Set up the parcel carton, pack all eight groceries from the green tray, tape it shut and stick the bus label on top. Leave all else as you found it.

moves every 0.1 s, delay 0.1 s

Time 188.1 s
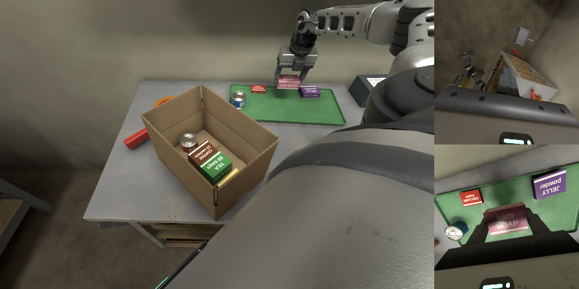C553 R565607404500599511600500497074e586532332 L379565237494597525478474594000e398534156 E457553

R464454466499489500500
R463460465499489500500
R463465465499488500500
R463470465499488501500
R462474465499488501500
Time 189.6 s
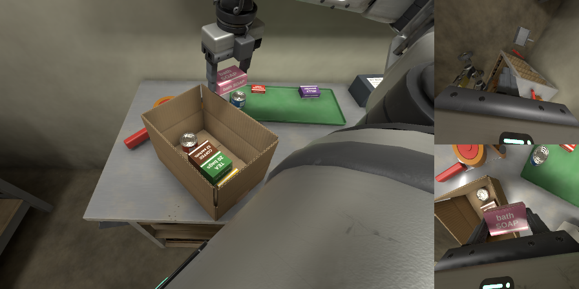C553 R506570348494599509582500557074e581526337 L379565237494597525478474594000e398534157 E457553

R468508470500490500500
R474517476500492500500
R485532486
R495545495499498501500
R500551499e502513499
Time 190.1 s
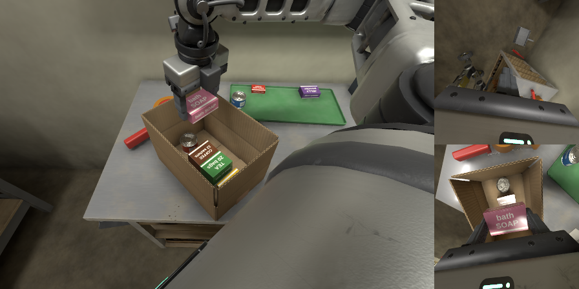C553 R492578334493599508572499569074e566528344 L379565237494597525478474594000e398534157 E457553

R501551501
R500546501
R500542500
R501536500501500500500
R501529500
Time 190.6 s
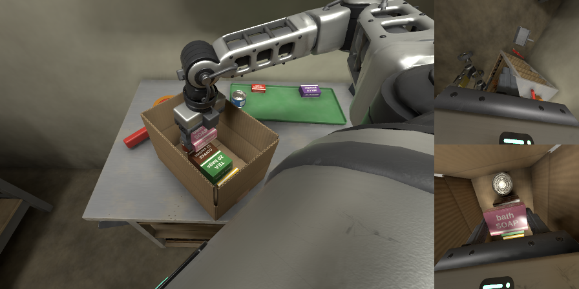C553 R491604333493599507571501570074e565536343 L379564237494597525478474594000e398534157 E457553

R500519500
R500511500
R500506500
R500504500
hold
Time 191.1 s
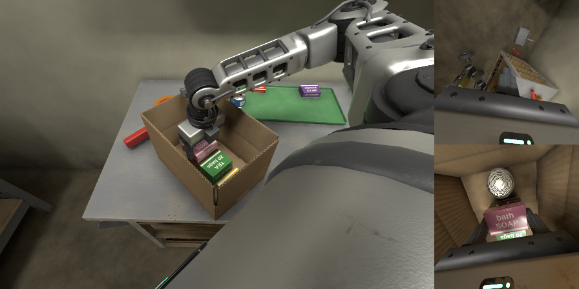C553 R491614333493599508571500570074e563540343 L379564237494597525478474594000e398534157 E457553

hold
R500501499499500500515
hold
hold
hold
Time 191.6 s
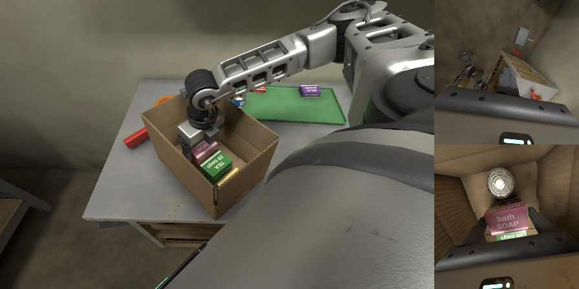C553 R491614333492599507571500570089e563540343 L379564237494597525478474594000e398534157 E457553

hold
hold
R500489500
R500477500
R500461500
R500449501
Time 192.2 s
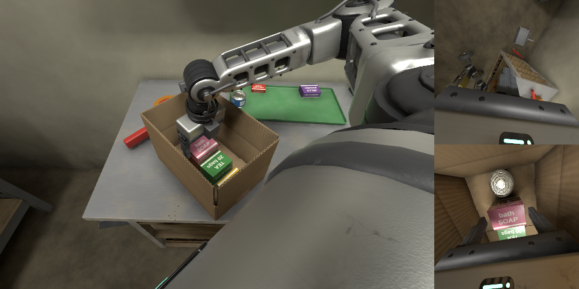C553 R491608333492599507571501570089e564538343 L379564237494597525478474594000e398534157 E457553

R500443500e503479500
R501442500500500499484e502477501
R502445504500499499500
R504452508499497498500
R508467518497494497500
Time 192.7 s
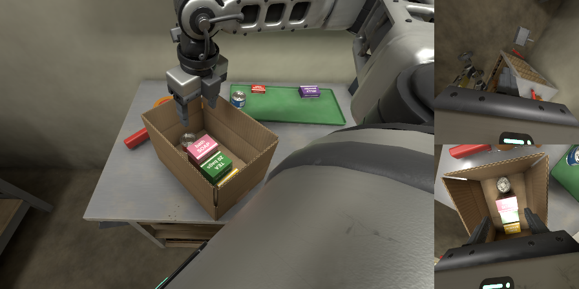C553 R492578335493599507570500571073e567528343 L379565237494597525478474594000e398534157 E457553

R513484527495492496500
R516495533495490495500
R517499535496489494500
R517500535496489493500
R517501535496490493500
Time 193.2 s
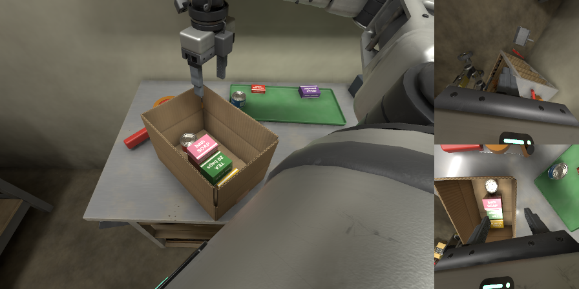C553 R499571350501600499557500582073e570526342 L379564237494597525478474594000e398534157 E457553

R517503535497489494500
R517505535497489494500
R517510535497489493500
R516515535498489493500
R517521534498489493500e489502505
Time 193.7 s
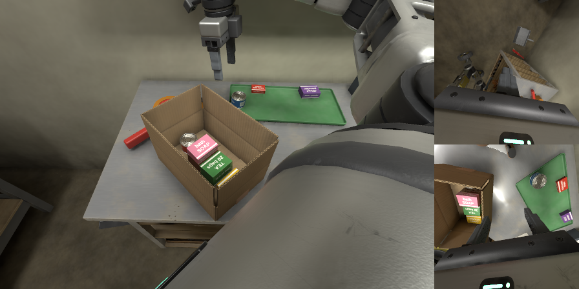C553 R509575370514599493539501592073e567527343 L379564237494597525478474594000e398534157 E457553

R517527535498489493500e487503504
R516533535499489493500
R516539535499489493500
R517545535499489493500
R516547533500489494500
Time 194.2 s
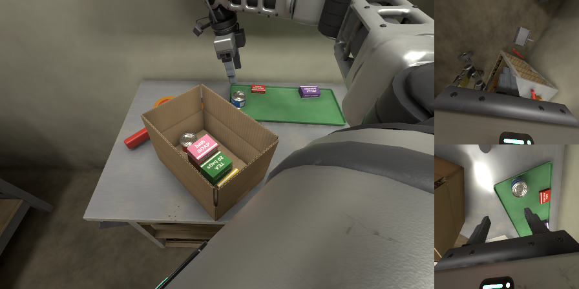C553 R518592389529596493520501598073e558531346 L379565237494597525478474594000e398534157 E457553

R512540526501491495500
R507528517501494497500
R503514509501497498500
hold
R500501500
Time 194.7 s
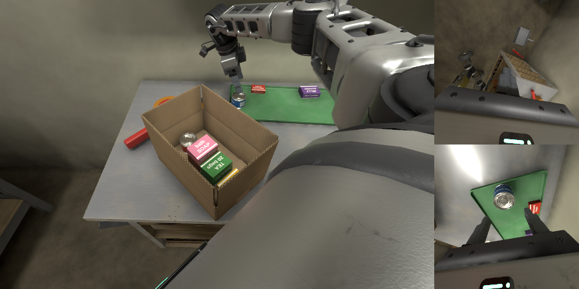C553 R523607399536593496509501600073e547538347 L379565237494597525478474594000e398534156 E457553

hold
R500502500
R499508500
R499516500
R499521500
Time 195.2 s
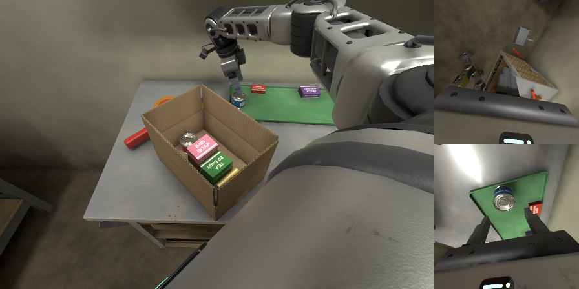C553 R523610399536593497509500600073e547539347 L379565237494597525478474594000e398534157 E457553

R499524500
R499525500
R500525500
R500520500
R500513500
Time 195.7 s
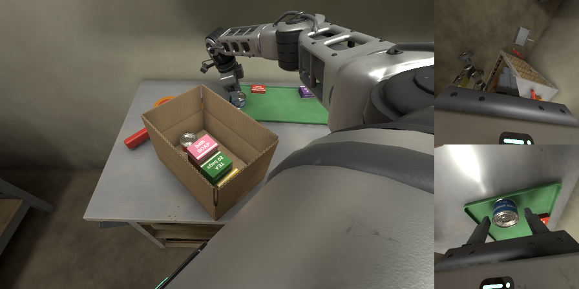C553 R522623399536593497509500600073e542545345 L379565237494597525478474594000e398534157 E457553

R500506500
R500502500
hold
R500500500500500500460
R500500500500500500460
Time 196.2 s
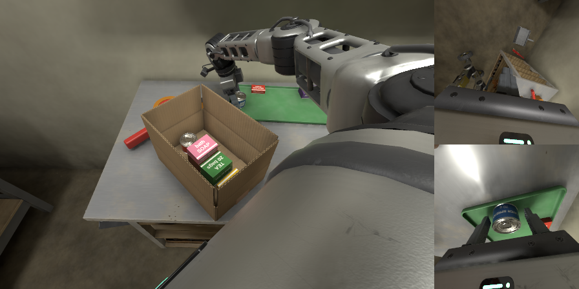C553 R522626399536593497509500600072e540547345 L379565237494597525478474594000e398534157 E457553

R500500500500500500460
R500500500500500500490
R500500500500500500490
R500500500500500500490
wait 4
R500492500
R500481500
R500464498
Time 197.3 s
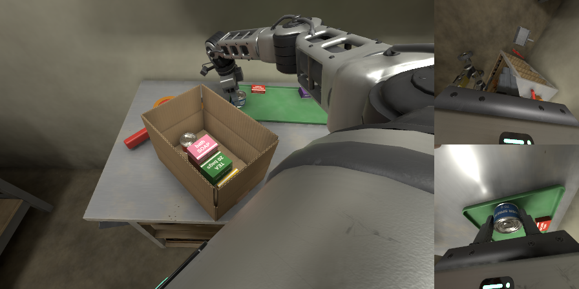C553 R522623398536593497509500600054e541547345 L379565237494597525478474594000e398534156 E457553

R499451494500502500500
R498442483500505500500
R496439471499507500500
R495443464499508500500
R495450460499510500500
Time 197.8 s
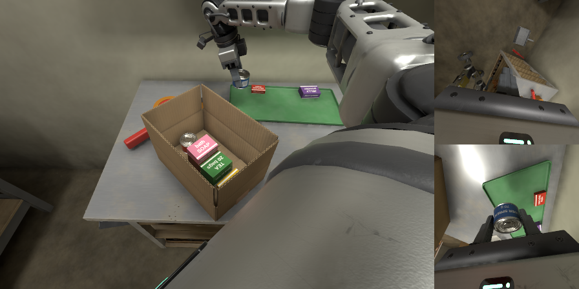C553 R521595390535594495516499599054e555534346 L379565237494597525478474594000e398534157 E457553

R495457459499510500500
R494462459499510500500e514486496 Le500501500
R494468459499510499500e510483496
R494474458499510499500e510484496
R494481458499510500500e509488496
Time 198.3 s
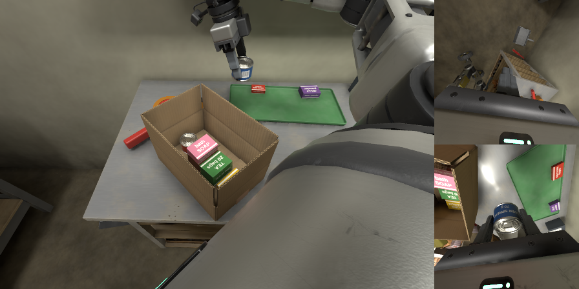C553 R518573367534593489533499594054e565525344 L379564237494597525478474594000e398534157 E457553

R494486459499510500500e507492497
R494492459499510500500
R494496459499511500500
R494499458499511500500
R493500458499510500500
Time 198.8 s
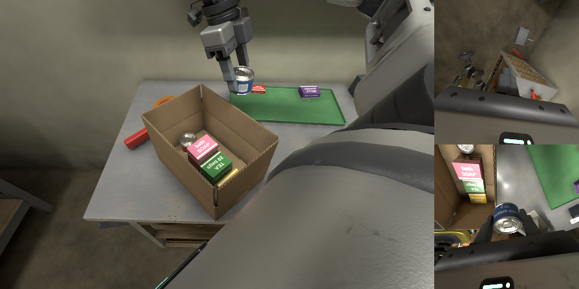C553 R516568345531594483550499586054e569522342 L379565237494597525478474594000e398534157 E457553

R493500459499510500500
R494500459499510500500
R494500458499510500500
R494502459499510500500
R494508464499509500500
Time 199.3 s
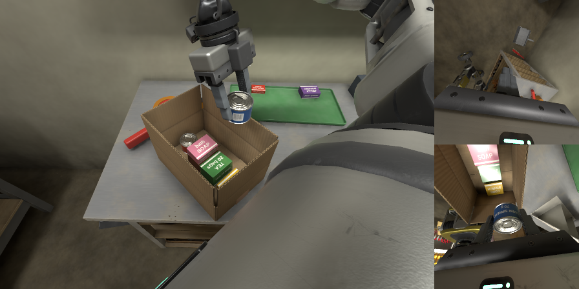C553 R513568323527594478565499576054e570522342 L379565237494597525478474594000e398534157 E457553

R495517471499507500500e495500502
R497532483499504500500
R498545494
R499552499
R500552499500500501500
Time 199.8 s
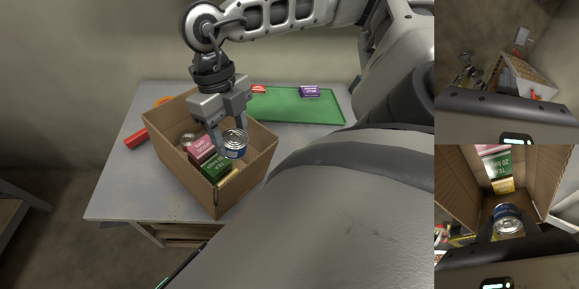C553 R511585312526593474571500570054e567525343 L379564237494597525478474594000e398534157 E457553

R502548498
R504543496
R504537496
R504532496
R503524496
